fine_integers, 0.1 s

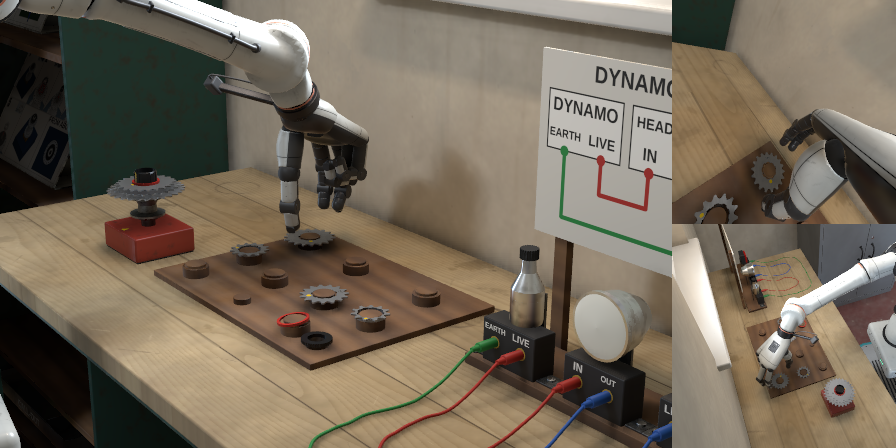R 686 167 72, 0 2 -100, 81 58 1, 94, tips 22 9 176, 33 124 178, 9 125 178, -14 57 94, -31 56 85. Camera 16 -1311 581, 41 86 -31, 90 -43 -1
68570,16731,7191,-14285,-27843,-240,9409,2160,883,17625,3336,12379,17830,859,12466,17755,-1425,5695,9391,-3055,5576,8464

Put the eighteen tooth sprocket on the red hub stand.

68604,16876,6927,-14290,-27846,-241,9273,2162,1137,17626,3390,12300,17785,858,12318,17753,-1434,5698,9408,-3020,5577,8463
